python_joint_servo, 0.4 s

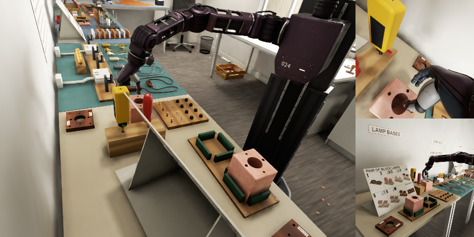R joints 96 45 -111 55 88 -61 42, 617 -365 133, -23 12 -97, 85 -46 -26, 40, tips 13 13 104, 20 66 105, 5 66 105, -9 34 55, -18 33 50. Torso joints 632. Base. Camera 1009 210 519, -62 -54 -57, -70 70 10
arm.servo_j([1.668, 0.781, -1.931, 0.960, 1.535, -1.073, 0.731])
arm.gripper.move(0.040)
arm.move_thumb(0.013, 0.013, 0.104)
arm.move_index(0.020, 0.066, 0.105)
arm.move_middle(0.005, 0.066, 0.105)
arm.move_ring(-0.009, 0.034, 0.055)
arm.move_little(-0.018, 0.033, 0.050)
torso.move(0.632)
base.move(0.000, 0.000, 0.000)

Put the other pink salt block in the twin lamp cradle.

arm.servo_j([1.628, 0.774, -1.927, 0.945, 1.528, -1.039, 0.734])
arm.move_index(0.020, 0.065, 0.105)
arm.move_little(-0.017, 0.032, 0.050)
